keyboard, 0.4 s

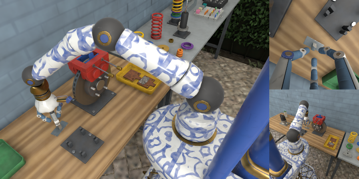R -362 706 536, 0 100 0, -40 0 -92, 30, tips 0 -23 146, 20 11 146, -20 12 146. Base. Camera 780, -1 70 71, 100 2 0

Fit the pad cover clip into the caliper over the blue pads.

> a1 f31 x5 thumb 0 4 0 index -3 -1 0 middle 3 -1 0
